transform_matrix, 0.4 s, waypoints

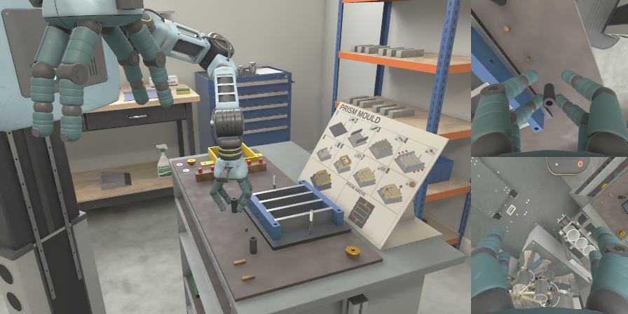R 429 -195 456, 0 0 -100, 0 100 0, 112, tips 19 -66 131, 19 66 131, -19 66 131, -19 -66 131. L 307 279 77, 1 0 -100, -96 -27 -1, 28, tips 19 23 132, 19 -22 131, -19 -14 130, -19 14 130. Base. Camera 709 -457 539, -44 82 -37, 89 46 -3
right matrix: -1.000 0.002 0.001 0.429 0.002 1.000 0.000 -0.195 -0.001 0.000 -1.000 0.456; gripper: 0.112; thumb: 0.019 -0.066 0.131; index: 0.019 0.066 0.131; middle: -0.019 0.066 0.131; ring: -0.019 -0.066 0.131
left matrix: 0.273 -0.962 0.008 0.307 -0.962 -0.273 0.003 0.279 -0.001 -0.008 -1.000 0.077; gripper: 0.028; thumb: 0.019 0.023 0.132; index: 0.019 -0.022 0.131; middle: -0.019 -0.014 0.130; ring: -0.019 0.014 0.130
base: 0.000 0.000 0.000

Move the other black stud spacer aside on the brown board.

right matrix: -1.000 0.002 0.002 0.428 0.002 1.000 -0.001 -0.195 -0.002 -0.001 -1.000 0.456
left matrix: 0.273 -0.962 0.001 0.237 -0.962 -0.273 0.003 0.320 -0.003 -0.002 -1.000 0.053; gripper: 0.029; middle: -0.019 -0.001 0.124; ring: -0.019 0.001 0.124
